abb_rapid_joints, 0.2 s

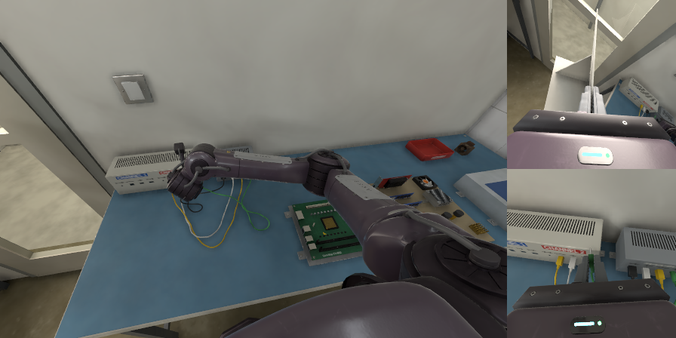R joints 64 21 -73 92 -57 -73 -54, 630 -30 116, 80 -11 -59, -7 -99 9, 9. L joints 88 110 -54 102 -72 14 -66, 438 571 378, 77 -3 -63, 25 -91 34, 3. Torso joints 736. Base. Head -25 46. Camera 128 -31 598, 63 -29 -72, -42 -91 0
T_ROB_R: MoveAbsJ [64.1,21.2,-73.4,92.1,-56.9,-73.3,-53.7], vmax, fine, tool0;
T_ROB_R: g_MoveTo 9.5;
T_ROB_L: MoveAbsJ [87.6,110.4,-53.9,101.5,-71.7,14.3,-66.4], vmax, fine, tool0;
T_ROB_L: g_MoveTo 2.7;
Set_torso [735.9];
Set_base [0.0,0.0,0.0];
Set_head [-24.9,45.9];

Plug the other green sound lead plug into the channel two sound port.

T_ROB_R: MoveAbsJ [56.9,6.4,-59.4,80.1,-66.8,-81.2,-50.8], vmax, fine, tool0;
T_ROB_R: g_MoveTo 0.3;
T_ROB_L: MoveAbsJ [87.8,110.6,-54.0,101.7,-71.5,14.5,-66.3], vmax, fine, tool0;
T_ROB_L: g_MoveTo 0.2;
Set_base [0.0,-0.1,0.0];
